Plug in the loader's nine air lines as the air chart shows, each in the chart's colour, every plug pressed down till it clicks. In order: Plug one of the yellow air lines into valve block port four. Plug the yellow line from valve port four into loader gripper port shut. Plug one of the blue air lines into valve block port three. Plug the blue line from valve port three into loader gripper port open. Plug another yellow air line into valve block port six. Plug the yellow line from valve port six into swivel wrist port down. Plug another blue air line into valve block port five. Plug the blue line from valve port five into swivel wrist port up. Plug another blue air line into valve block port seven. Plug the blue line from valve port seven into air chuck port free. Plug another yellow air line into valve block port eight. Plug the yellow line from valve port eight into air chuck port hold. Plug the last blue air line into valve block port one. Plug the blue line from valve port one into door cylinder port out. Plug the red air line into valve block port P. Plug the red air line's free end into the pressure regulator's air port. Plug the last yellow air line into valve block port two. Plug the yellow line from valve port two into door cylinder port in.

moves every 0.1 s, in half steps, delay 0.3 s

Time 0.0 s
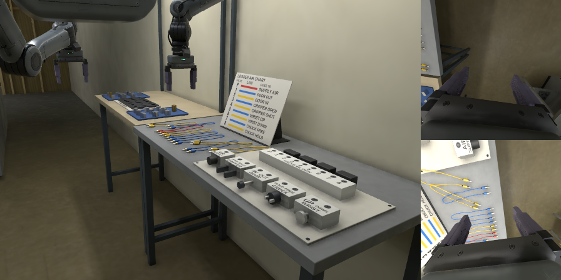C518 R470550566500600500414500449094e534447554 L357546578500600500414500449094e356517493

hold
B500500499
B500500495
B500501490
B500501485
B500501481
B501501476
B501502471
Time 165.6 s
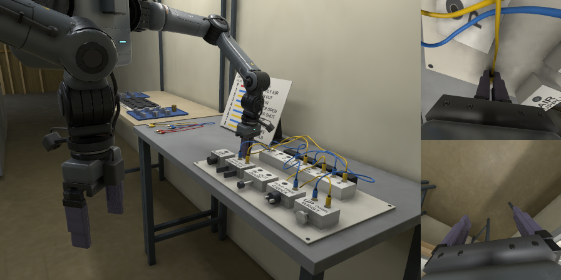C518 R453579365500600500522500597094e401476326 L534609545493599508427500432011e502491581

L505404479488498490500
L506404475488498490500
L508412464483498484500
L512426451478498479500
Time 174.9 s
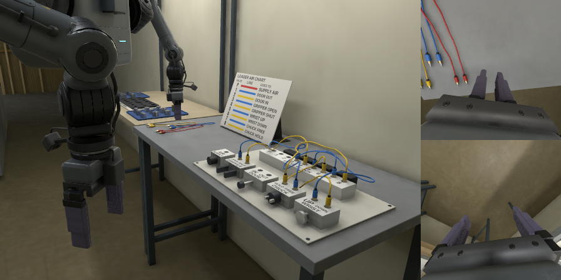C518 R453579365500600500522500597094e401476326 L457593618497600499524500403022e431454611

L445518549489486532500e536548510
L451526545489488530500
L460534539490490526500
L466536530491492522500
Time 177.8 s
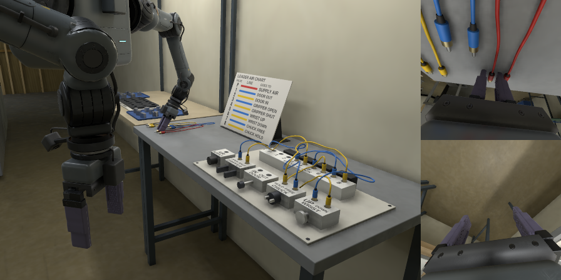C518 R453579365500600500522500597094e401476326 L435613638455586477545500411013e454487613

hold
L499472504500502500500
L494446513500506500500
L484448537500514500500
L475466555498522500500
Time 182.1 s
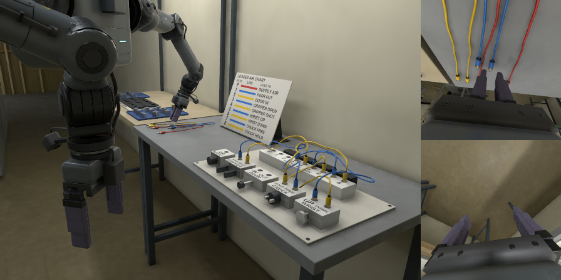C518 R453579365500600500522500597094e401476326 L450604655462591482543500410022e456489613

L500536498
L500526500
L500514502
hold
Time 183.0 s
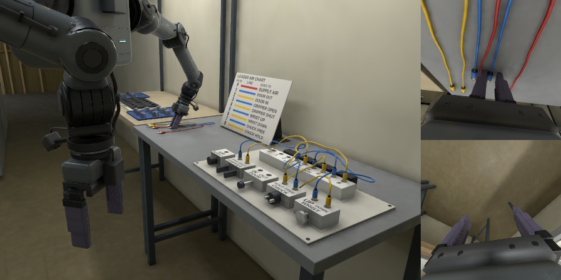C518 R453579365500600500522500597094e401476326 L450614655461590482543500410022e458498611

hold
hold
hold
hold
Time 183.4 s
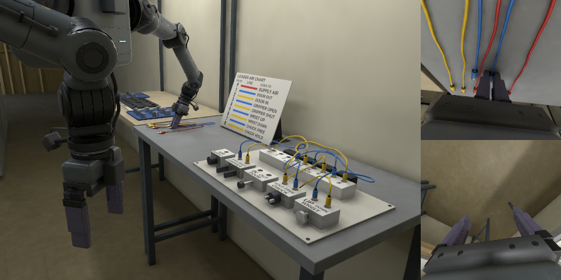C518 R453579365500600500522500597094e401476326 L450614655461590482543500410011e458498611

L507474491501502496500
L515446479503506491500
L526426471504510489500
L534424458504514487500e443398513
L547438440507516481500
L556456424506520475500
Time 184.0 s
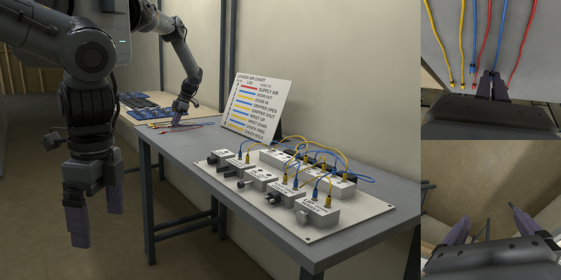C518 R453579365500600500522500597094e401476326 L452606652465592485540500408011e453482614

L561468417506522473500
L567474416505522471500
L567476416505522469500
L569478414503522469500
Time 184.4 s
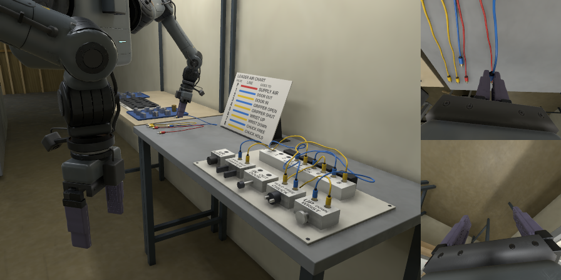C518 R453579365500600500522500597094e401476326 L463594638478597494527500404011e440464614

L569478412503520469500
L573478413501518467500e473494498
L573478413501518467500e478502500
L573480413499516470500
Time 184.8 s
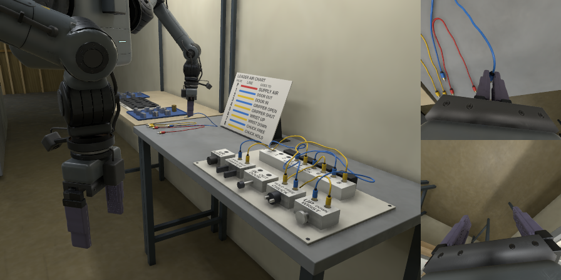C518 R453579365500600500522500597094e401476326 L478589619501600500510500401011e433458612

L573480413499514470500
L575480413499514468500
L575482413497514468500
L575484415495512470500
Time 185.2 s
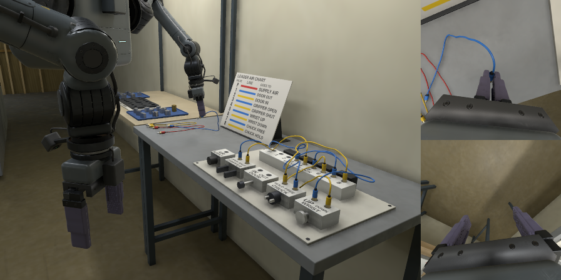C518 R453579365500600500522500597094e401476326 L494584600524597499498500400011e430459612

L577484414495510470500
L579484414495508470500
L578484416495506470500
L579484416495506470500
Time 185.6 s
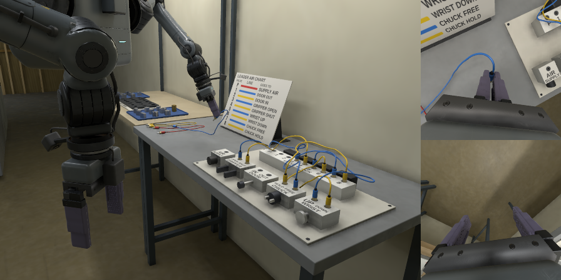C518 R453579365500600500522500597094e401476326 L511580581546589494488500401011e435465614

L580486418495504470500
L580488420495504470500
L580488420495502472500
L582488422495500472500
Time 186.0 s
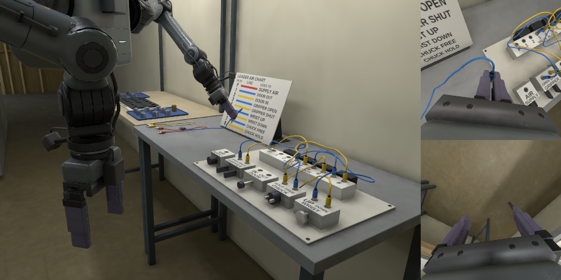C518 R453579365500600500522500597094e401476326 L529577563564576489483500401011e447475615

L582488422494500473500
L579494424494500473500
L574510431496498476500e574570457
L563532441497498480500e571572450
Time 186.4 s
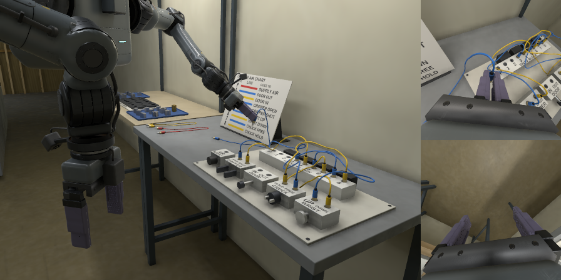C518 R453579365500600500522500597094e401476326 L547574545578561486482500402011e461489611

L546554460497498484500e557568450
L527572477498500490500
L514568488501500494500
L509558492
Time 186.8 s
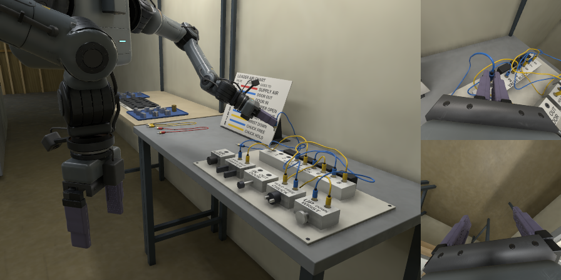C518 R453579365500600500522500597094e401476326 L563578531587547485483499401011e476505601

L505534495500500498500
hold
hold
hold
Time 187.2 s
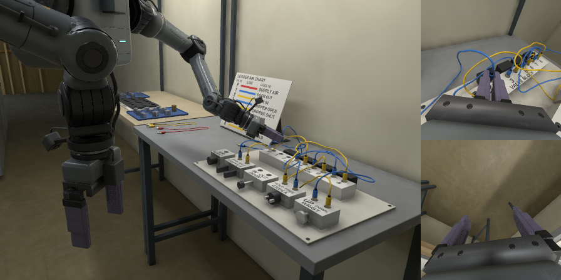C518 R453579365500600500522500597094e401476326 L566591528589543485483500401011e480514595

hold
hold
hold
L500508502
L500516502
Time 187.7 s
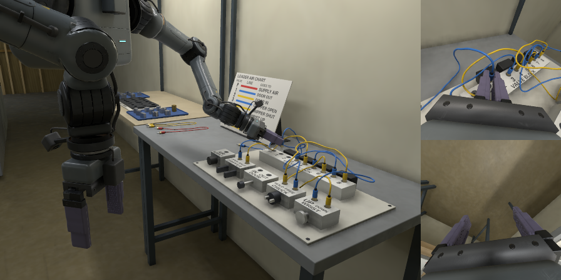C518 R453579365500600500522500597094e401476326 L566592528589543485483500401011e480514595

L500518500
L500516498
L500516500
L498516500
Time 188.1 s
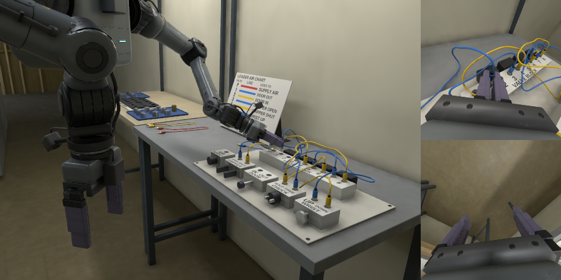C518 R453579365500600500522500597094e401476326 L566594529589543485483500401011e480515594

L496518503502498502500
L496522503
L494526503503500504500
L492528503
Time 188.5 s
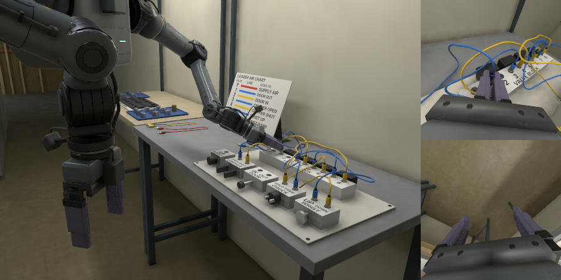C518 R453579365500600500522500597094e401476326 L566597528589543485483500401011e481517592

L492526503503500506500
hold
hold
hold
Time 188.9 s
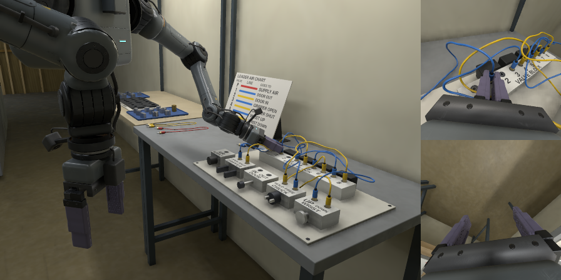C518 R453579365500600500522500597094e401476326 L566599528590542485483500401011e481518591

hold
hold
L496512503503500504500
L500502502500500500511
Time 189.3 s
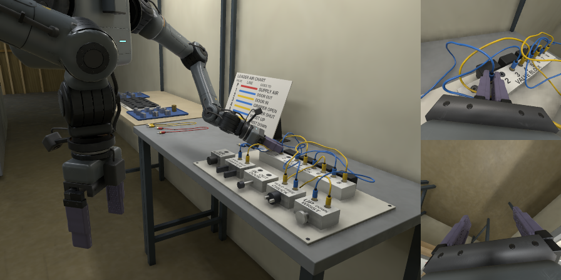C518 R453579365500600500522500597094e401476326 L566599528590542485483500401011e481518591

hold
L500500502
hold
L500500500
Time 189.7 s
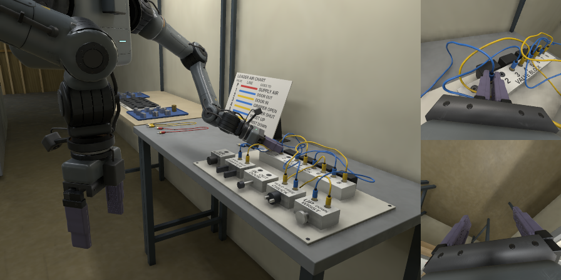C518 R453579365500600500522500597094e401476326 L566599529590541484483499401011e481519591

hold
hold
hold
hold
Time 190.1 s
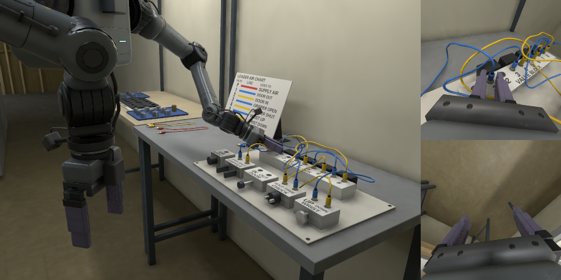C518 R453579365500600500522500597094e401476326 L566599529590542485483500401022e481518592

hold
hold
L476488504
L453476510500500502500
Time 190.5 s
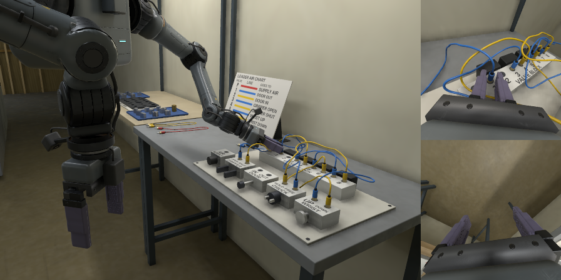C518 R453579365500600500522500597094e401476326 L566599529590542485483500401022e481518592

L450466516504504512500
L465456520506508521500
L480448524505510530500
L486450525505510534500
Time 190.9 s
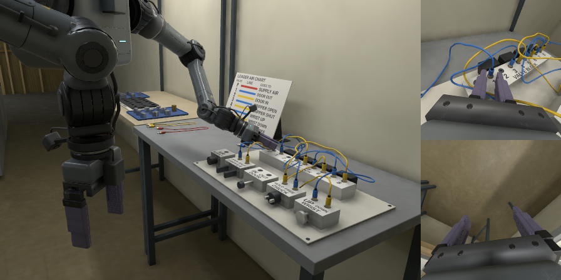C518 R453579365500600500522500597094e401476326 L558594530588546484482500402022e477513597

L490454528508510535500
L497460531510512537500
L504470538512512537500
L507478543512510537500
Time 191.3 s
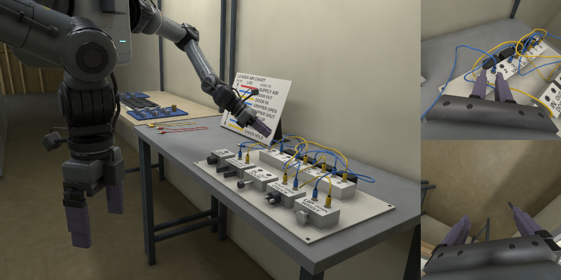C518 R453579365500600500522500597094e401476326 L554584536574565481475500403022e470496606

L514488550512510537500
L521496553512510535500
L521502553514510534500
L517504552514510536500
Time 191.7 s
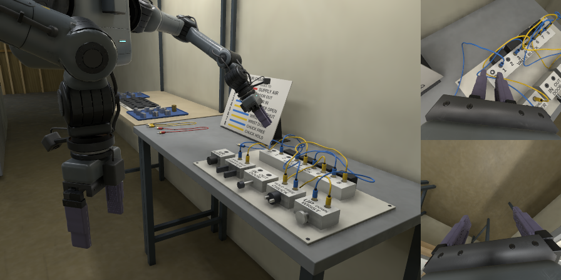C518 R453579365500600500522500597094e401476326 L556579545552583482467500406022e471490607

L510506551514510534500
L504510550516512534500e553502465
L496512547516512534500e553498463
L491514546517512532500
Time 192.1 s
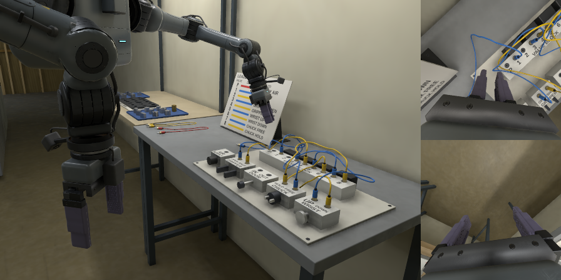C518 R453579365500600500522500597094e401476326 L559580557528595487460500409022e479491602

L483518545517510532500
L474522541517510532500
L464528538519510531500e544496458
L457534537521510531500e547490454
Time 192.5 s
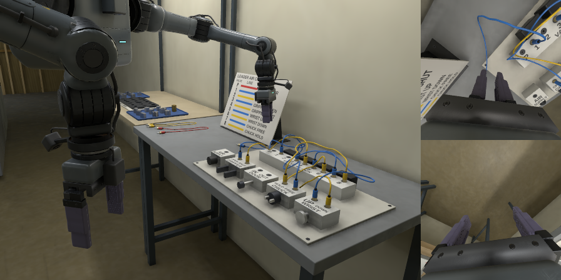C518 R453579365500600500522500597094e401476326 L557583567503600498452500412022e490492594

L453538536521510531500e541494453
L447544535521508529500e537506455
L446550531519506527500e537512451
L450554526518504525500e536518446
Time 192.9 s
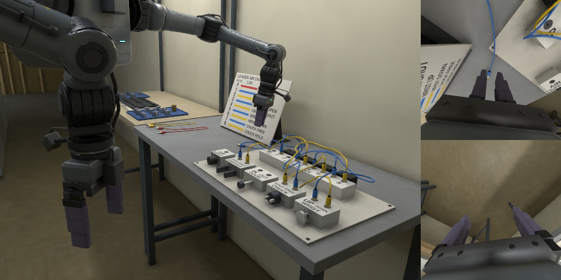C518 R453579365500600500522500597094e401475326 L548590575480597513445500416022e499491585

L461548521516504522500e531522444
L468540517513502516500e523524454
L482522511508502509500
L494508503
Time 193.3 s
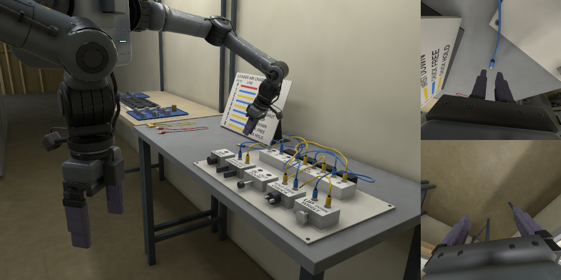C518 R453579365500600500522500597094e401476326 L537601581462589526442499419022e507495574

L500500500500500500500
hold
hold
hold
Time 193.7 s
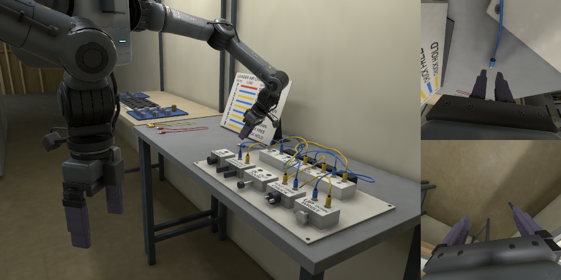C518 R453579365500600500522500597094e401475326 L535604583459587529441500419022e508497570

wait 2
L500520500
L500540500500498500500
L500544498
L500534498
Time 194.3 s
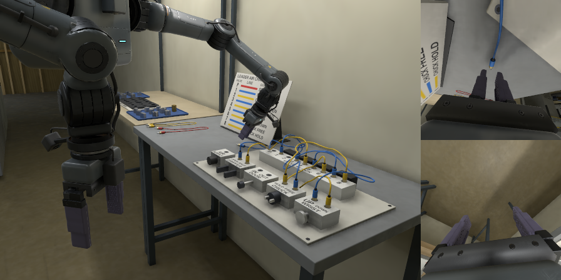C518 R453579365500600500522500597094e401476326 L535605583459587529442500419022e508498570

L502522500
L500514500
hold
hold
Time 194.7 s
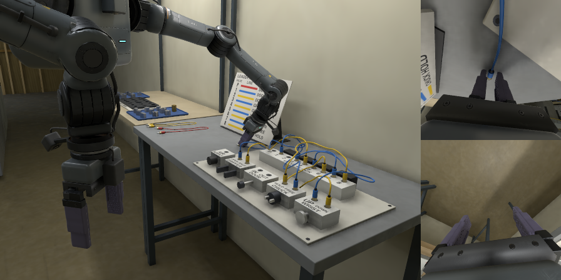C518 R453579365500600500522500597094e401475326 L535613582459586529442500418022e509504565

hold
L500502500500500500478
hold
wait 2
L498502500
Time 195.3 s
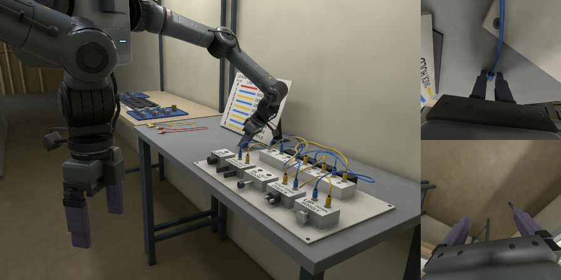C518 R453579365500600500522500597094e401476326 L535614582459586529442500418022e509504565

hold
hold
hold
L508474499495502493500
